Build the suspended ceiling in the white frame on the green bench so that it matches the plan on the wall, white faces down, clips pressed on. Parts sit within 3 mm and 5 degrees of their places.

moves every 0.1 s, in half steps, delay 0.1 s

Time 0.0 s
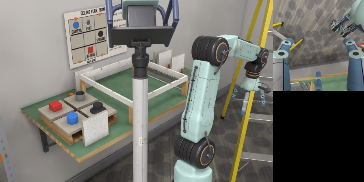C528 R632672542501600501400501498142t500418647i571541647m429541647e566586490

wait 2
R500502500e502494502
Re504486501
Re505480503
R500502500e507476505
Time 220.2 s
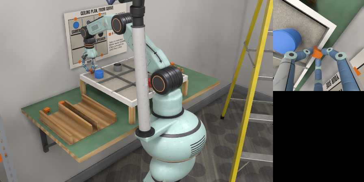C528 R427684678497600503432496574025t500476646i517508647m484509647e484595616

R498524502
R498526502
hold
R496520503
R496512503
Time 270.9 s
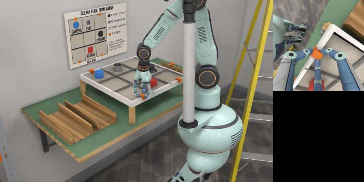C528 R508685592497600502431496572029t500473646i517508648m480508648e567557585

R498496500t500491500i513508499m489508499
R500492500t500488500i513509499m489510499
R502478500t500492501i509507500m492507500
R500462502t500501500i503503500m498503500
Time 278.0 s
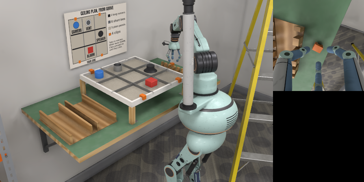C528 R575709784499600500587501550053t500465646i530517647m470517647e583616703

R499518506
R499526504
R500530502500498500500
R500524500
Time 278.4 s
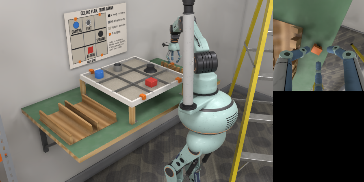C528 R575712785499600501586500551053t500465646i530517647m470517647e583618704

R500514500
R500508498
hold
hold
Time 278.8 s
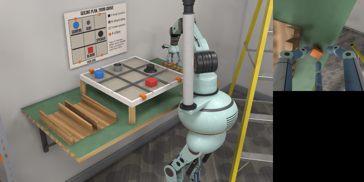C528 R575716785499600501586500552053t500465646i530517647m470517647e583620704

Rt500508500i491495500m509495500
Ri491495501m510494501
Ri488493499m512493499
Ri487492498m514492497
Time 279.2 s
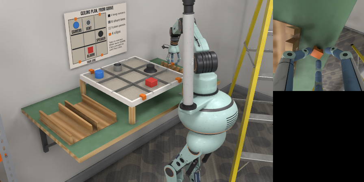C528 R575716785499600501586500552035t500473646i522513647m479512647e583620704

Ri487492497m514492496
Rt500501500i486492496m514492495
Rt500503500i485494494m516493494
Rt500505500i485495494m515495494
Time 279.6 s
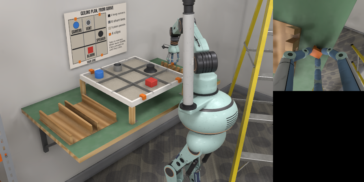C528 R575716785499600501586500552028t500471647i518507648m483507647e583620704

Rt500508499
Rt500510498m515496494
Rt500511496
R500502502
hold
R500502500
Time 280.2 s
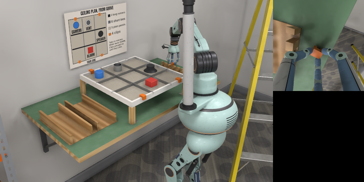C528 R575716785499600501586500552027t500473647i518509648m483508648e583620704

R500498500
R498478500
R493456497500496500500
R478438488500486500500
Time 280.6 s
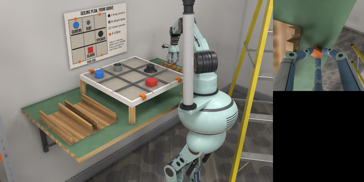C528 R575713785499600501586500552027t500474647i518509648m483508648e582617703

R457434475500474500500
R433438463500460500500
R417444454500450500500
R408450449500448500500
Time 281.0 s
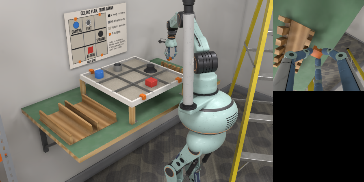C528 R566701780499600501574500567027t500474647i518509648m483508648e578608698

R404456450500448500500
R404460448498448500500
R410462451498450500500
R446478471500470500500
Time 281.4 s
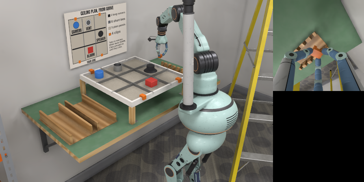C528 R543690767499600501538499592027t500474647i518509648m483508648e567595688

R482492491
hold
R502500502498500500500
hold
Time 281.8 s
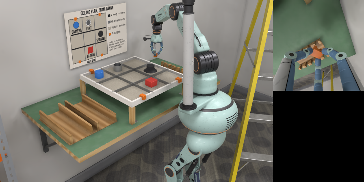C528 R539688764499600501530499595027t500474647i518509648m483508648e566594687

hold
R459484477500478500500
R419470453500456500500
R401462444502448500500
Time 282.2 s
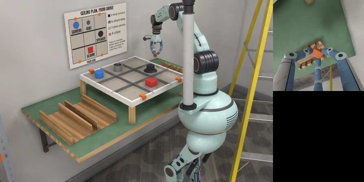C528 R536687762499600501523499597027t500474647i518509648m483508648e565593685

R401464444502446502500
R401464446500446502500
R403468446500448500500
R401470444500448500500
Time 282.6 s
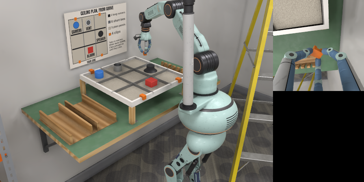C528 R512678748499600502479498598027t500474647i518509648m483508648e554588676

R403474444500448500500
R410482449500452500500
R419492455502458502500
R437506464500466502500
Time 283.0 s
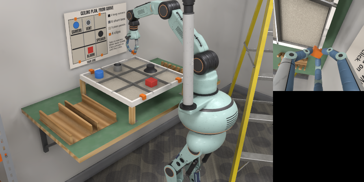C528 R491673736498600503444497583027t500474647i518509648m483508648e546589670

R455520475500474500500
R476530488500486500500
R489532496
R498520500
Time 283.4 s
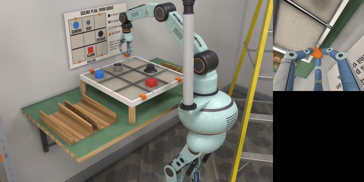C528 R483678732498600503432497573027t500474647i518509648m483508648e542593670

hold
hold
hold
hold
R500504500
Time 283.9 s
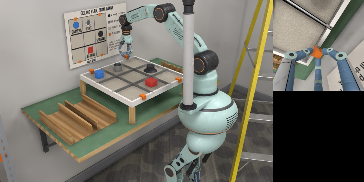C528 R483679732498600503432496573027t500474647i518509648m483508648e542593670

R500508500500498500500
R500512500
R500512500
R500512500
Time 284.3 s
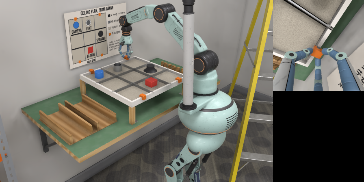C528 R483682732498600503431496573027t500474647i518509648m483508648e542593670

R500512500
R500512500
R500510500
hold
